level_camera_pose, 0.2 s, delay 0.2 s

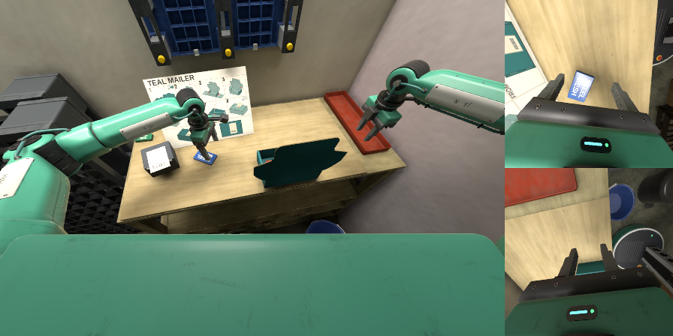R 417 463 452, 0 100 1, 19 1 -98, 45. L -166 539 442, 11 99 -2, -19 0 -98, 93. Base. Head 0 57. Camera 658, 0 84 54, 100 0 0
R604616363500600501519501402045 L458635360511599498481500402093 B500500500 E500500

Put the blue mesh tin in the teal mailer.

L444636368515599494462500407093
